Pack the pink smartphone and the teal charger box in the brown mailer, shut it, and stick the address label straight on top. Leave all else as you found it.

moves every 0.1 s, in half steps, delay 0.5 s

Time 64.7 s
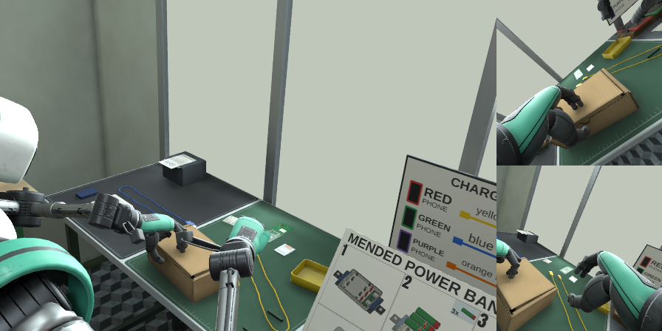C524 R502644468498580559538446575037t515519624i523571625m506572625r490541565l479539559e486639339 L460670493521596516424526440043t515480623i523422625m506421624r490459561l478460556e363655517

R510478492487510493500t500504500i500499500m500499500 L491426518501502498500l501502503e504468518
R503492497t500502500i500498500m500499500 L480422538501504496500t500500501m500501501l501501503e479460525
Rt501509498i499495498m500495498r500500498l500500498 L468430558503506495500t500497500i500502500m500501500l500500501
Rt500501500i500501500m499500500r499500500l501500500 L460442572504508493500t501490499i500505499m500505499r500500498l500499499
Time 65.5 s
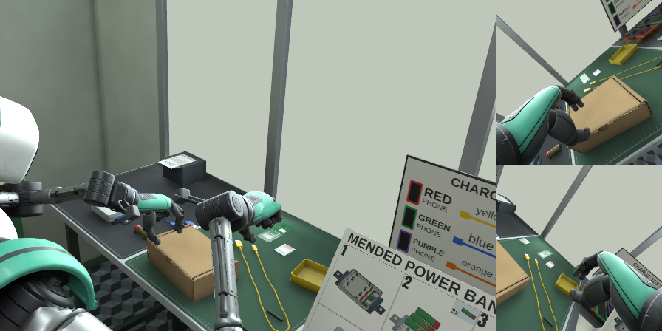C524 R511631462522591536547458578024t515526624i524565625m507566625r490540566l479539560e493637350 L457656499522596517424528442042t515482624i524424626m506424626r490460566l479461559e362650521

L459450578504508491500t501491498i500505499m500504499r500500499l500500499e414452496
L459450576504506491500t500499500i500502500m500503500r500500501l501500500
R500498500 L461456568504506493500t500498500i500501500r500501500
L468464558503506495500t500493499i499504500m500504499r500500498l500500499
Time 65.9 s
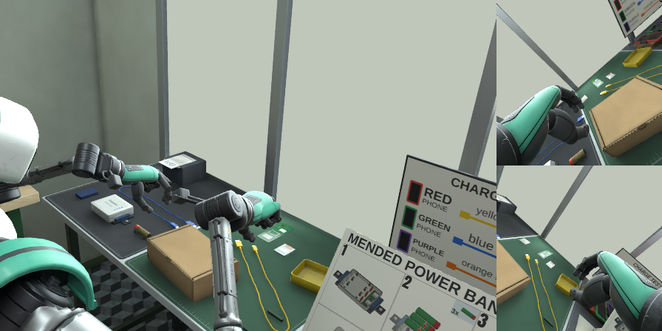C524 R510631462522591536546458578024t515527624i524566625m506566626r490540566l479539560e493637350 L448646515528594519422534448030t515475624i523429625m506429625r490460565l479461559e345643524

L482478537503504497500t500501501i500502500m500501500r500500501l500500501
L494490513t500495499i500503499m500503499r500499500l500501500
Lt499505501i501499500m500499501r500500501l500500501
Li500499501
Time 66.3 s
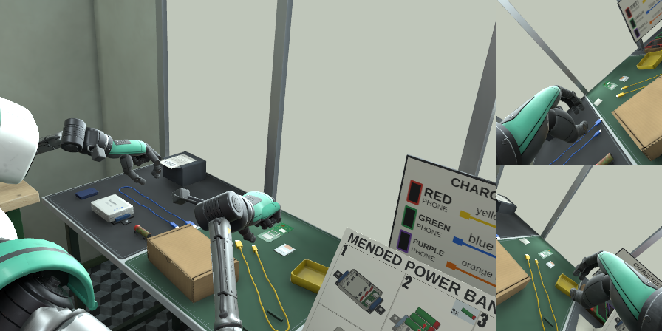C524 R510631462522591536546458578024t515527624i524566625m506566626r490540566l479539560e493637350 L440635532535592520421540453024t516471623i524432625m506432625r490460566l479461559e328634524

hold
L498500499
B501502499
B505510497
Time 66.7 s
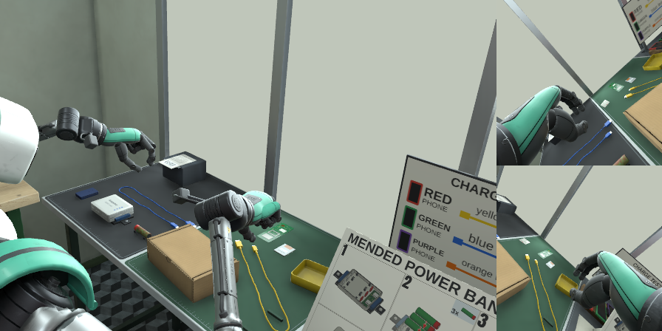C524 R510631462522591536546458578024t515527624i524566625m506566626r490540566l479539560e493637350 L437631538537591520421542456018t515468623i523435624m506435624r490460566l479461559e321630522

B512523492
B519536488
B524545485
B526549484
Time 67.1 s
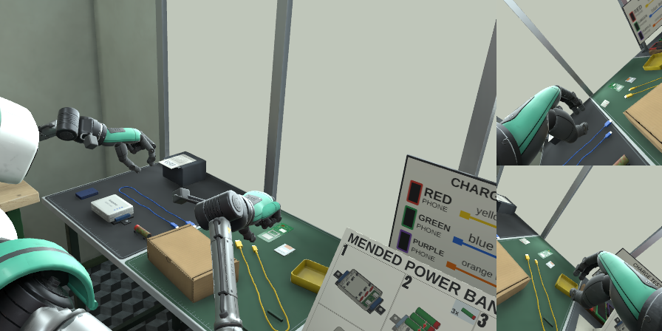C524 R510631462522591536546458578024t515527624i524566625m506566626r490540566l479539560e493637350 L437631538537591521421542456023t515472624i523434626m506434625r490460566l479461560e321630522

B526550484
B524546485
B520538487
B514526491
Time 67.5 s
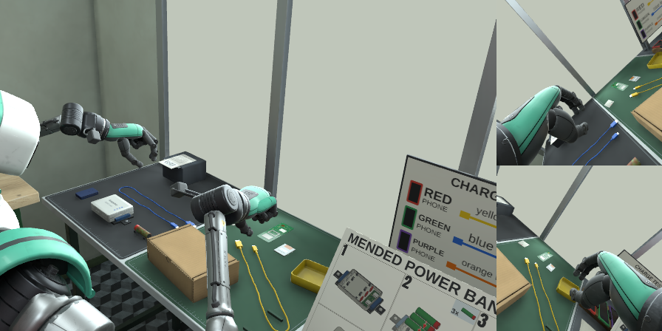C524 R508631470522590536549457576024t515527624i524566625m506566626r490540566l479539560e489637357 L437631548537591520420542458023t515472624i523434626m506434625r490460566l479461560e320630533

B507513495
hold
hold
hold
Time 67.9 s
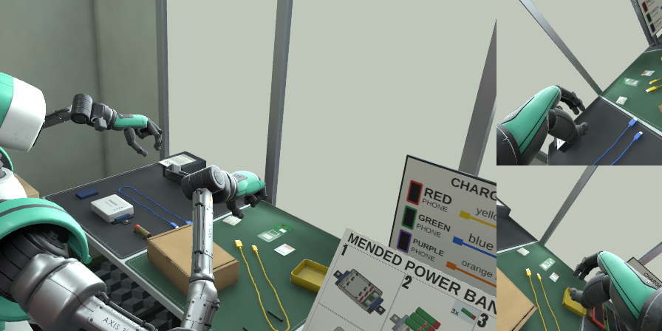C524 R504631489525591534552458574024t515527624i524566625m506566626r490540566l479539560e479637378 L437632570538591517418542462023t515472624i523434626m506434625r490460566l479461560e320630563

hold
hold
hold
hold
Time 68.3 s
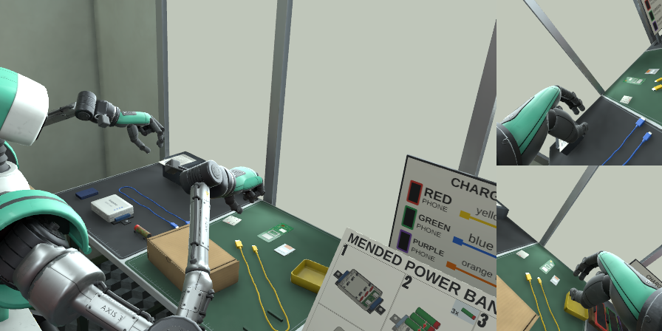C524 R504631491525591534553458574024t515527624i524566625m506566626r490540566l479539560e477637381 L437631573538591517417542463023t515472624i523434626m506434625r490460566l479461560e320630567

L495516526506492491500
L490536560513486483500
L485550579516482477500
L484552583517480475500
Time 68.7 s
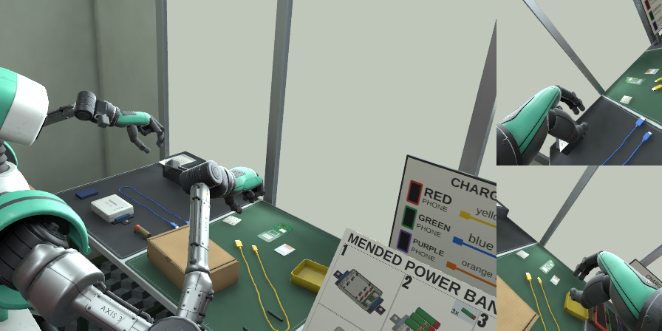C524 R504631491525591534553458574024t515527624i524566625m506566626r490540566l479539560e477637381 L437632573538591517417542463023t515472624i523434626m506434625r490460566l479461560e320630567

L484554583519480474500
L486554583519480474500
L486556583519480474500
L488554584519480474500
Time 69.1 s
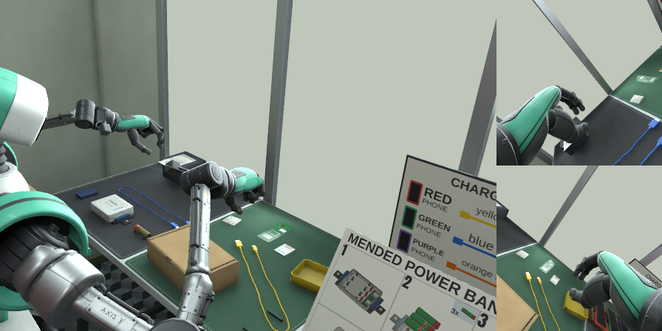C524 R504631491525591534553458574024t515527624i524566625m506566626r490540566l479539560e477637381 L436637584546585527426553459023t515472624i523434626m506434625r490460566l479461560e312627564

L489550574516482477500
L490540561513484481500e516566488
L492522537509490488500e511542490
L497508512e505518495
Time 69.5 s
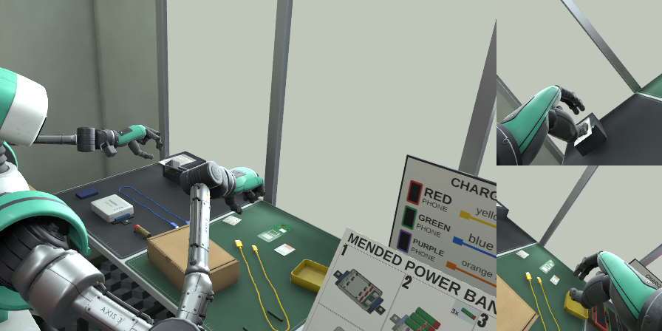C524 R504631491525591535553458573024t515527624i524566625m506566626r490540566l479539560e477637381 L434647600554572542441569458023t515472624i523434626m506434625r490460566l479461560e308627561

L500498500502498499500e502506499
Le502500501
hold
hold
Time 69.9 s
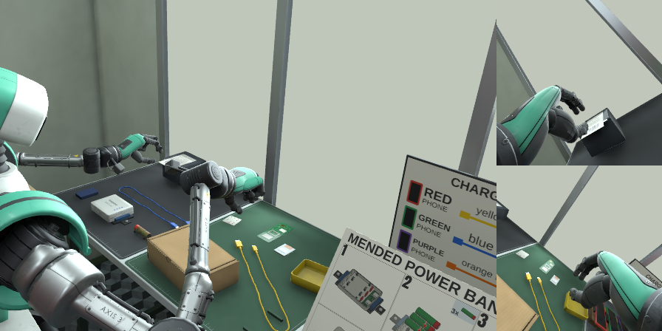C524 R504631491525591534553458574024t515527624i524566625m506566626r490540566l479539560e477637381 L432657615559558556458581460023t515472624i523434626m506434625r490460566l479461560e310642559

L501530513
L505558528500498500500
L515562537
L525546540
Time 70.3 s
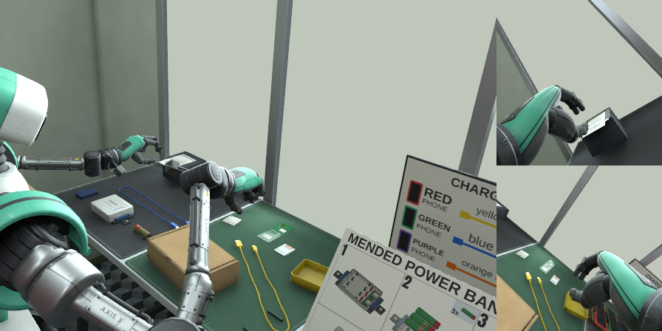C524 R504631491525591534553458573024t515527624i524566625m506566626r490540566l479539560e477637381 L432657615559557557459582460023t515472624i523434626m506434625r490460566l479461560e311642559

L528526536
L528510528
L517500515
hold
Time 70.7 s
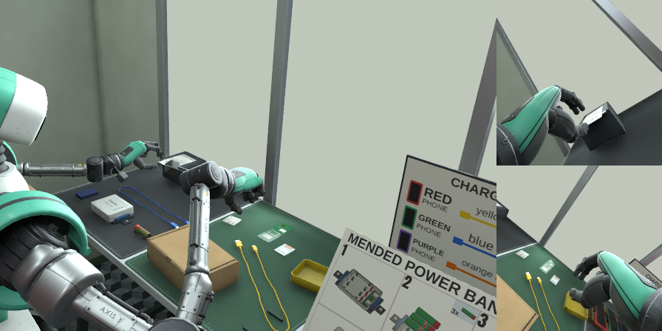C524 R504631491525591534553458573024t515527624i524566625m506566626r490540566l479539560e477637381 L433665619558557558459582460023t515472624i523434626m506434625r490460566l479461560e313647557

hold
hold
hold
L499498502
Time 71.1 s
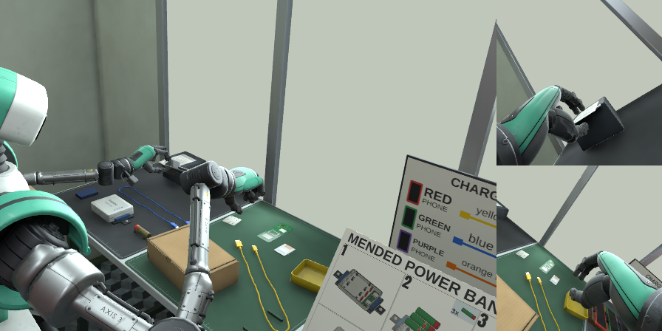C524 R504631491525591534553458573024t515527624i524566625m506566626r490540566l479539560e477637381 L439669626558557558459582460023t515472624i523434626m506434625r490460566l479461560e321656557

hold
L498500501
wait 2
L500498500
Lt500496500i500506500m500504500
